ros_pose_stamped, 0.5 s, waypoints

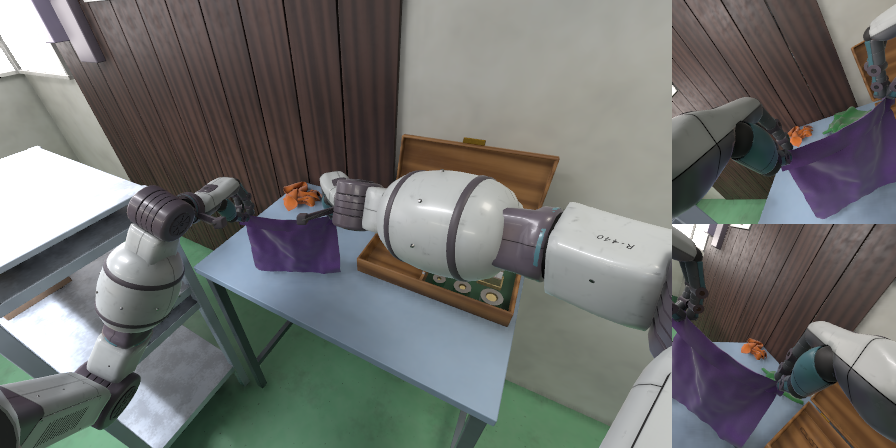R 772 174 1091, 29 32 -90, 71 55 43, 0, tips 19 50 154, 30 61 154, 7 61 155. L 657 371 1093, 43 9 -90, -84 -33 -43, 0, tips 24 -54 151, 32 -70 155, 6 -63 152. Base. Camera 239 -205 1554, 65 45 -61, 52 -85 -8
right_pose: {position: {x: 0.7719, y: 0.1742, z: 1.0910}, orientation: {x: 0.422, y: 0.878, z: 0.215, w: 0.064}}
right_gripper: {position: 0.0000}
right_thumb: {thumb_x: 0.0191, thumb_y: 0.0496, thumb_z: 0.1536}
right_index: {index_x: 0.0302, index_y: 0.0606, index_z: 0.1543}
right_middle: {middle_x: 0.0071, middle_y: 0.0607, middle_z: 0.1547}
left_pose: {position: {x: 0.6575, y: 0.3707, z: 1.0930}, orientation: {x: -0.801, y: 0.554, z: -0.154, w: 0.165}}
left_gripper: {position: 0.0000}
left_thumb: {thumb_x: 0.0243, thumb_y: -0.0537, thumb_z: 0.1512}
left_index: {index_x: 0.0324, index_y: -0.0699, index_z: 0.1547}
left_middle: {middle_x: 0.0060, middle_y: -0.0628, middle_z: 0.1516}
base: {forward: 0.0000, left: 0.0000, turn_left: 0.000}

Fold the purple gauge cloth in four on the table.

right_pose: {position: {x: 0.8060, y: 0.1936, z: 1.0619}, orientation: {x: 0.435, y: 0.881, z: 0.182, w: 0.050}}
right_thumb: {thumb_x: 0.0258, thumb_y: 0.0869, thumb_z: 0.1361}
right_index: {index_x: 0.0280, index_y: 0.0369, index_z: 0.1425}
right_middle: {middle_x: 0.0071, middle_y: 0.0492, middle_z: 0.1481}
left_pose: {position: {x: 0.6920, y: 0.3916, z: 1.0628}, orientation: {x: -0.813, y: 0.552, z: -0.134, w: 0.129}}
left_thumb: {thumb_x: 0.0261, thumb_y: -0.0809, thumb_z: 0.1382}
left_index: {index_x: 0.0287, index_y: -0.0475, index_z: 0.1443}
left_middle: {middle_x: 0.0065, middle_y: -0.0573, middle_z: 0.1487}
base: {forward: -0.0002, left: 0.0000, turn_left: 0.000}
